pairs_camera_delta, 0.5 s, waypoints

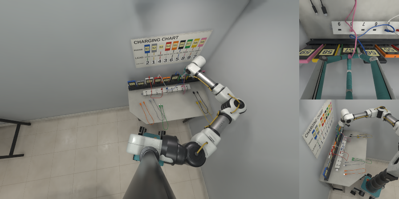R 337 -242 1088, -4 7 100, -93 -37 -1, 4, tips 0 -9 199, 10 6 200, -4 2 197. Base. Camera 1080, 0 -36 -93

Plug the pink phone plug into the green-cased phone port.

position x=+0 y=-6 z=-2 rotation rx=+11.4 ry=-1.9 rz=+0.8 grip=-4 thumb thumb_x=+0 thumb_y=+4 thumb_z=-1 index index_x=-5 index_y=-4 index_z=-2 middle middle_x=+1 middle_y=-1 middle_z=+0 | base forward=+0 left=+0 turn_left=+0.0
